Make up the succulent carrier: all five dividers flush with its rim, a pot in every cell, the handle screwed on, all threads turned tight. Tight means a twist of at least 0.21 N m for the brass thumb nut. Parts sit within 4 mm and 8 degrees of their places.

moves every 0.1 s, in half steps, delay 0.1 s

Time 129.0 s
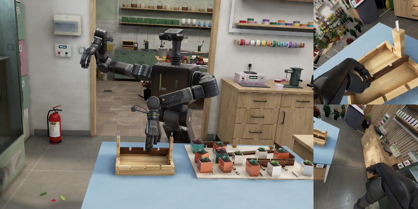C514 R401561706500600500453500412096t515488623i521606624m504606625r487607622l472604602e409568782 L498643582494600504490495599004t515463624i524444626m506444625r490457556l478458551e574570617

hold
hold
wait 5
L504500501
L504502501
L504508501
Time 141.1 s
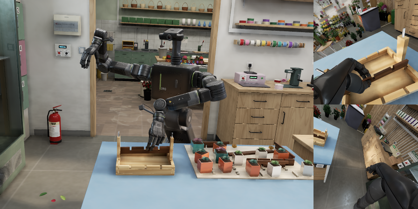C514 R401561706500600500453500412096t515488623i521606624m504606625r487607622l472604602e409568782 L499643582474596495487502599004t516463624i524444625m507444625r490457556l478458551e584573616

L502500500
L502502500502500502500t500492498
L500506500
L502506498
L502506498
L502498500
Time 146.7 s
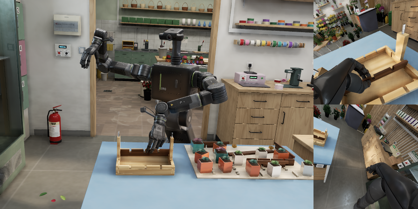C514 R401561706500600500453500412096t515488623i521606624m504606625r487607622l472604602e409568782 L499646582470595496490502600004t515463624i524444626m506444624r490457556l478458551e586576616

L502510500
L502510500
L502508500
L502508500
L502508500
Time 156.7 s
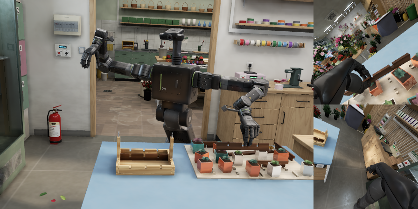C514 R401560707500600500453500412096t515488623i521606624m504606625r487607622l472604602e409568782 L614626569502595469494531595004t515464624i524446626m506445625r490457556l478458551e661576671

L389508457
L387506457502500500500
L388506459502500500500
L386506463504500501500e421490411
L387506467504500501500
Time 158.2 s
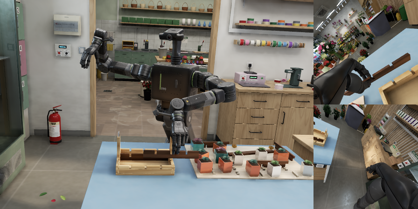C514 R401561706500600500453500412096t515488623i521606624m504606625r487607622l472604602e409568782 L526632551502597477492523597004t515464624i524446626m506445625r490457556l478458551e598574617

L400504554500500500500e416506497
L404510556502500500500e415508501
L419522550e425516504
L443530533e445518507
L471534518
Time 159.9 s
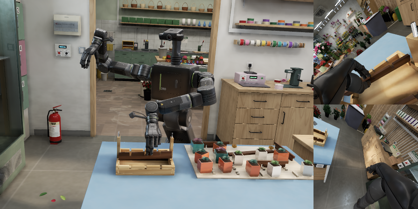C514 R401561706500600500453500412096t515488623i521606624m504606625r487607622l472604602e409568782 L500641564502598478492522597004t515464624i524445626m506445625r490457556l478458551e572580617

hold
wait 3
L502498500502500500500
L502498498504500501500
L502498498506498501500
L502498498508498501500
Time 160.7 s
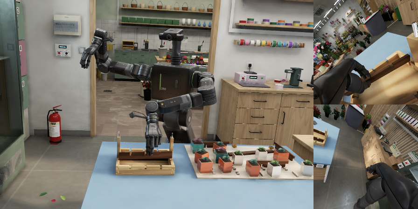C514 R401561706500600500453500412096t515488623i521606624m504606625r487607622l472604602e409568782 L500641564502598480492520598004t515464624i524445626m506445625r490457556l478458551e572580617

L502498498508498501500
L502498498508498503500
L502498498508500503500
L504498499508500501500
L504498499508498501500
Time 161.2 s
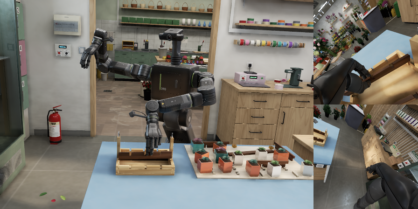C514 R401561706500600500453500412096t515488623i521606624m504606625r487607622l472604602e409568782 L500641564501599487491513599004t515464624i524445626m506445625r490457556l478458551e572580617

L502498498506498501500
L502498498506498501500
L502498498508500501500
L502500498
L504504501
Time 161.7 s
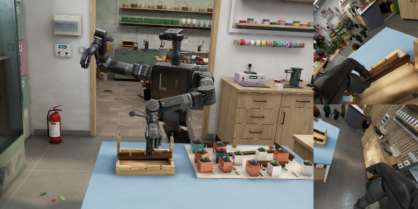C514 R401561706500600500453500412096t515488623i521606624m504606625r487607622l472604602e409568782 L500641564500600493489507599004t515464624i524445626m506445625r490457556l478458551e571580617

L504506501
L504506501
L502504500
hold
hold
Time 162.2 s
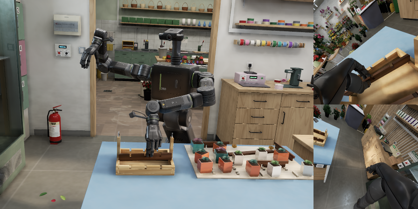C514 R401561706500600500453500412096t515488623i521606624m504606625r487607622l472604602e409568782 L500643564500600494490506599004t515464624i524445626m506445625r490457556l478458551e571581617

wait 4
L502500500502498502500
L500502500
L500504502501498504500
L502504502501500504500
L506506501499500506500
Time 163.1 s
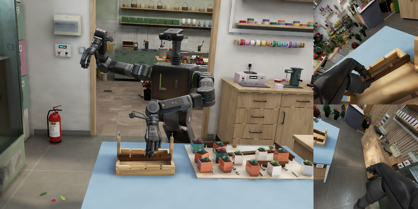C514 R401561706500600500453500412096t515488623i521606624m504606625r487607622l472604602e409568782 L499644564499600495488505599004t515464624i524445626m506445625r490457556l478458551e571581617

L506508501
L504506501499500504500
Lt502490497i498506498
hold
hold
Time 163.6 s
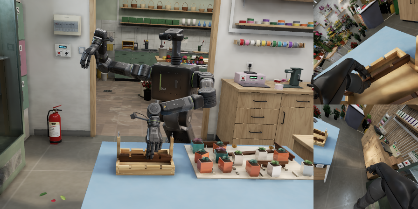C514 R401561706500600500453500412096t515488623i521606624m504606625r487607622l472604602e409568782 L500646564496600494488505599004t515464624i524445626m506445625r490457556l478458551e573583617

hold
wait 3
L504500501
L504502501
L504506503
L502508502
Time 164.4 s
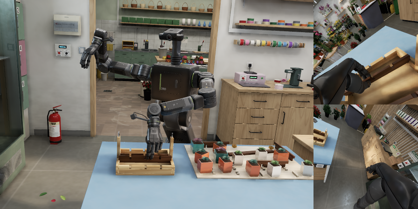C514 R401561706500600500453500412096t515488623i521606624m504606625r487607622l472604602e409568782 L500646564496600494488505599004t515464624i523445626m506445625r490457556l478458551e573583617

L502508500
L504508501
L504508501
L504510501
L504510501
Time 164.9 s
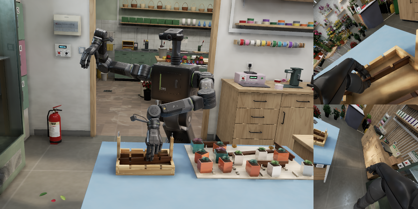C514 R401561706500600500453500412096t515488623i521606624m504606625r487607622l472604602e409568782 L500649564496600494488505599004t515464624i523445626m506445625r490457556l478458551e573584617

L504508501
L502508500
L502508500e496498501
L504510501
L502504500
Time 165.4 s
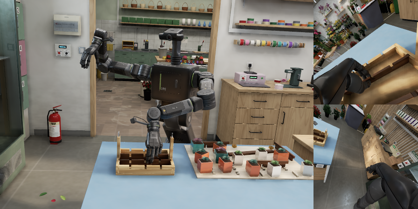C514 R401560706500600500453500412096t515488623i521606624m504606625r487607622l472604602e409568782 L500651564496600494488505599004t515464624i523445626m506445625r490457556l478458551e572585618

hold
hold
L502500500
hold
Lt501490497m500503499
L502502502
hold
L502498500
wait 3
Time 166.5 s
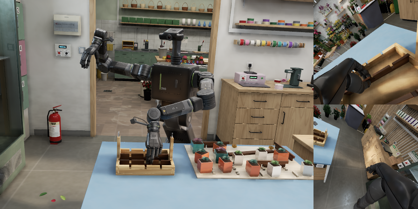C514 R401561706500600500453500412096t515488623i521606624m504606625r487607622l472604602e409568782 L500652564496600494488505599004t515464624i523445626m506444626r490457556l478458551e572585618

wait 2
L502500500t501492497i500505498
Lt500497499i500502499m500501499
Lt500501500i500499500m500499500
L502498502t500501500
L502480500t500502500i499498500m500498500
L506458499498502500500t500502500i499498500m500497500
L523432495t500504500i499495500m500495500
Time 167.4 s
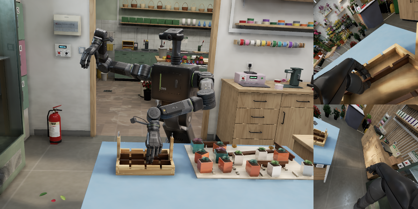C514 R401561706500600500453500412096t515488623i521606624m504606625r487607622l472604602e409568782 L500650564496600494488505599008t515466624i523443626m507442626r490457556l478458551e572585618

L544420490500506498500t500502500i500496500m500498500r500501502l500501501
L571426481502512498500t500503500i501494499m500496500r500502506l501502505e576456492
L592446476503520496500r500502504l500502504e593464496
L609466472501524496500r500503504e610476504
L611482472501528496500i500499500r500501505l500501505e611488513
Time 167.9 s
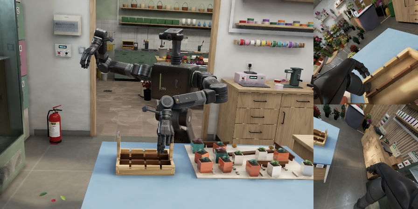C514 R401561706500600500453500412096t515488623i521606624m504606625r487607622l472604602e409568782 L515634560497600495499505600018t514470624i524437625m507437626r490459560l478461555e587576616

L612492476501532494500t501500500l501500504e608492520
L609498482501536492500e602498525
L604498493501538494500i500501500r500500502l500500501e601496533
L602500503499538494500r500500501l500500501e598496539
L597498511499538494500
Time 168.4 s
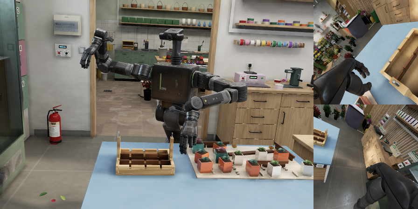C514 R401560706500600500453500412096t515488623i521606624m504606625r487607622l472604602e409568782 L543633556501600495529504596018t515470624i524437625m507436626r490460566l479461559e614574622

L593500514499538492500
L590498518497538494500
L590500522497538494500
L591502528497538494500
L589500530497538494500
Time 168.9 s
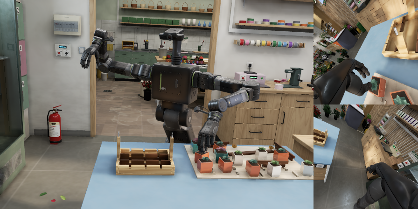C514 R401560706500600500453500412096t515488623i521606624m504606625r487607622l472604602e409568782 L566633561505600492559504581018t515470624i524437625m507436626r490460566l479461560e635574634

L593500532497538494500
L596500535497538494500
L600500539497538494500
L603500544495538493500
L603500546495536495500
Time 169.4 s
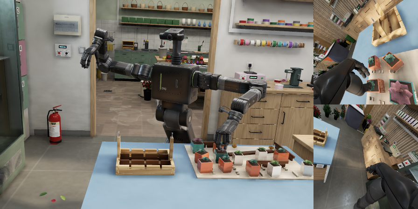C514 R401560706500600500453500412096t515488623i521606624m504606625r487607622l472604602e409568782 L591633571507599486582502557018t515470624i524437625m507436626r490460566l479461560e650574651

L603500548496532497500
L603502548496528497500e537502569
L602502550497526496500e533506569
L602500550497522496500e528510564
L600500551498520498500e522510563
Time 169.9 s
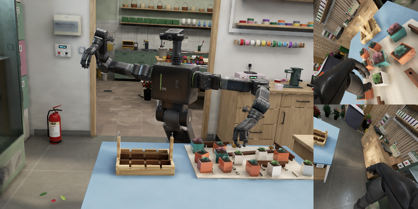C514 R401560707500600500453500412096t515488623i521606624m504606625r487607622l472604602e409568782 L617633584506598480594502534018t515470624i524437625m507436626r490460566l479461560e660575669

L600502551498516498500
L600502551498514498500
L600500549500512498500
L600500549500512498500
L600500551500510498500
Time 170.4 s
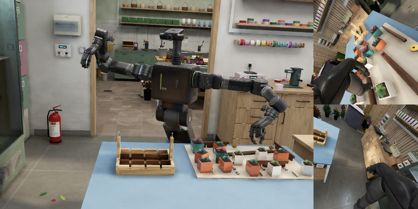C514 R401560707500600500453500412096t515488623i521606624m504606625r487607622l472604602e409568782 L643633598504597478598501522018t515470624i524437625m507436626r490460566l479461560e664577685

L602500552498510500500
L598500551498508500500
L598502551500506498500
L598502549500506498500
L598506549500506498500
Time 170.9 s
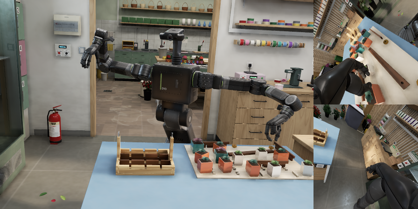C514 R401560707500600500453500412096t515488623i521606624m504606625r487607622l472604602e409568782 L669634612502597476599501514018t515470624i524437625m507436626r490460566l479461560e665578693

L593520548500504498500
L585534543500504498500
L557544530
L528548514
L510540503
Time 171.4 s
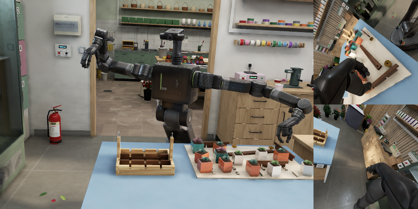C514 R402560707500600500453500412096t515488623i521606624m504606625r487607622l472604602e409568782 L689642623502597475599501511018t515470624i524437625m507436626r490460566l479461560e665580690

L502524500
L498510500
hold
hold
hold
hold
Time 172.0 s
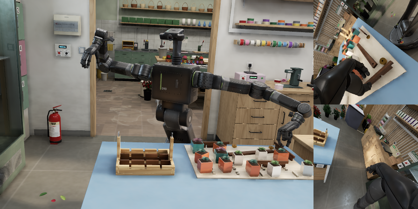C514 R401560707500600500453500412096t515488623i521606624m504606625r487607622l472604602e409568782 L690647623502597476599500511018t515470624i524437625m507436626r490460566l479461560e664583689

hold
hold
L494496497
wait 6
L499510496
L499522494
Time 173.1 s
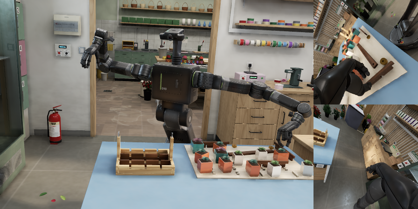C514 R401560707500600500453500412096t515488623i521606624m504606625r487607622l472604602e409568782 L689646623502597476599500511018t515470624i524437625m507436626r490460566l479461560e664583689

L499528494
L498528498t500497500i500503500m500504500
L498520500t500495500i500505500m500506500
L498512500i500505500
Lt500496500i500505500m500506500
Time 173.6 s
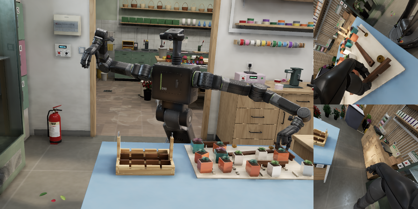C514 R402560707500600500453500412096t515488623i521606624m504606625r487607622l472604602e409568782 L689653622502597476599500511013t515467624i524439625m507440626r490460566l479461560e664585686

Lt500496500i500505500m500506500
Lt500496500i500505500m500506500
Lt499500500i500504500m500501499
Lt500494498i499502499m499503498r500500499l500500499
Lt501493498r500500497l500500497
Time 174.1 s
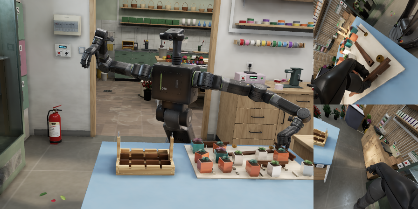C514 R401560707500600500453500412096t515488623i521606624m504606625r487607622l472604602e409568782 L689653622502597476599500511005t515465625i524445626m507445627r490460566l479461560e664586686

Lt501491498i499502499m500504499l501500497
Li500503499r500500497
Li500504499r500500497l501499498
L498488500
L496470499
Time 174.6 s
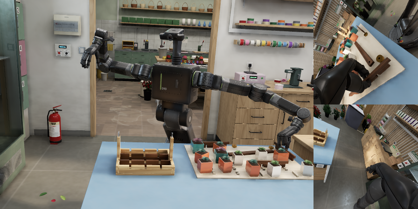C514 R401560707500600500453500412096t515488623i521606624m504606625r487607622l472604602e409568782 L689653622502597476599500511004t515464625i524445626m507445626r490460562l479461556e664586686

L490442497t500493498m499505498r500499499l500500499
L482416496
L464404495
L442404492
L421414490
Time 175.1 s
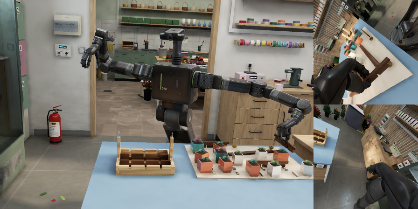C514 R402560707500600500453500412096t515488623i521606624m504606625r487607622l472604602e409568782 L686638622502597476599500511004t515465625i524445626m507446626r490459560l479460555e665580692

L405430488
L397448487
L391462484
L387474483
L385482483
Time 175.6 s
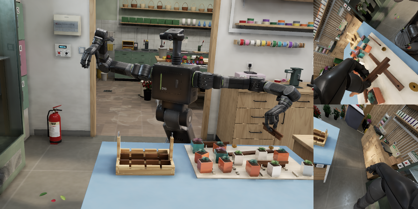C514 R401560707500600500453500412096t515488623i521606624m504606625r487607622l472604602e409568782 L663622618503597476599500511004t515465625i524445626m506446626r490459560l479460555e665576701

L383484485
L383486485
L383486485
L383486483
L383486483
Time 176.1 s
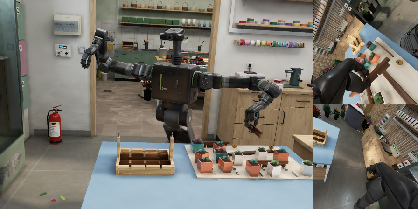C514 R401560707500600500453500412096t515488623i521606624m504606625r487607622l472604602e409568782 L634618614503597476599500511004t515465625i524445626m506446626r490459560l479460555e665574700

L385488483
L385488483
L385486483502502502500
L385486483
L384486481
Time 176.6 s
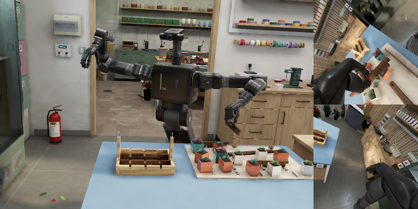C514 R401560707500600500453500412096t515488623i521606624m504606625r487607622l472604602e409568782 L605615609502597476599500511004t515465625i524445626m506446626r490459560l479460555e665571687

L385488481
L385486481
L388488479
L386486479
L384486477498502502500
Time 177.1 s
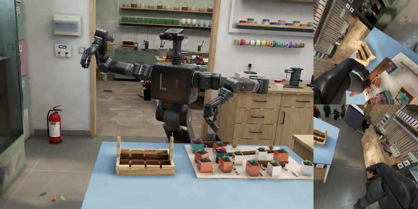C514 R401560707500600500453500412096t515488623i521606624m504606625r487607622l472604602e409568782 L575612604502597477599500510004t515465625i524445626m506446626r490459560l479460555e658572664

L386486475
L389488473e423502407
L387486471
L389486469
L391488468
